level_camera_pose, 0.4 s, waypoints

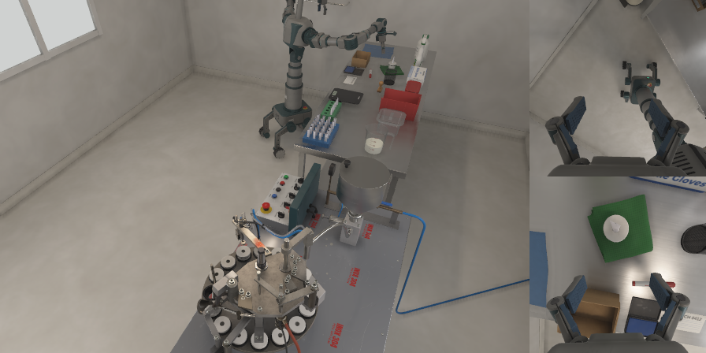R 920 1164 2817, 26 97 -4, -19 1 -98, 96. L 511 1088 3496, 0 100 0, 37 0 -93, 96. Base. Camera 1297, -1 66 75, 100 1 0
R730791954526597496481501402096 L628772999500600500537500407096 B500500500

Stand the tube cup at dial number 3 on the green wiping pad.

done
